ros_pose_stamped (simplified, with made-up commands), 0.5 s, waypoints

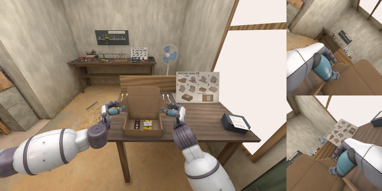R 763 -154 994, 81 54 -22, 55 -83 1, 36, tips 21 30 153, 29 86 154, 6 86 155. L 779 155 994, 76 -63 -16, -64 -77 -2, 36, tips 21 -29 153, 30 -86 154, 6 -86 154. Base. Head 0 31. Camera 227 0 1414, 85 0 -52, 0 -100 0
right_pose: {position: {x: 0.7628, y: -0.1542, z: 0.9945}, orientation: {x: -0.746, y: -0.229, z: -0.600, w: 0.177}}
right_gripper: {position: 0.0360}
right_thumb: {thumb_x: 0.0213, thumb_y: 0.0298, thumb_z: 0.1530}
right_index: {index_x: 0.0293, index_y: 0.0860, index_z: 0.1544}
right_middle: {middle_x: 0.0061, middle_y: 0.0864, middle_z: 0.1546}
left_pose: {position: {x: 0.7790, y: 0.1548, z: 0.9941}, orientation: {x: 0.714, y: -0.266, z: 0.612, w: 0.215}}
left_gripper: {position: 0.0363}
left_thumb: {thumb_x: 0.0211, thumb_y: -0.0293, thumb_z: 0.1532}
left_index: {index_x: 0.0297, index_y: -0.0861, index_z: 0.1543}
left_middle: {middle_x: 0.0057, middle_y: -0.0859, middle_z: 0.1544}
base: {forward: 0.0000, left: 0.0000, turn_left: 0.000}
head: {pan: 0.000, tilt: 0.550}

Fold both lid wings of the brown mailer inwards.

right_pose: {position: {x: 0.7526, y: -0.2070, z: 0.9932}, orientation: {x: -0.768, y: -0.220, z: -0.580, w: 0.160}}
right_gripper: {position: 0.0361}
right_thumb: {thumb_x: 0.0216, thumb_y: 0.0297, thumb_z: 0.1530}
right_index: {index_x: 0.0292, index_y: 0.0854, index_z: 0.1544}
right_middle: {middle_x: 0.0062, middle_y: 0.0868, middle_z: 0.1538}
left_pose: {position: {x: 0.7725, y: 0.2075, z: 0.9933}, orientation: {x: 0.696, y: -0.249, z: 0.638, w: 0.216}}
left_gripper: {position: 0.0364}
left_thumb: {thumb_x: 0.0214, thumb_y: -0.0291, thumb_z: 0.1532}
left_index: {index_x: 0.0303, index_y: -0.0867, index_z: 0.1544}
left_middle: {middle_x: 0.0057, middle_y: -0.0865, middle_z: 0.1543}
base: {forward: 0.0001, left: 0.0000, turn_left: 0.000}
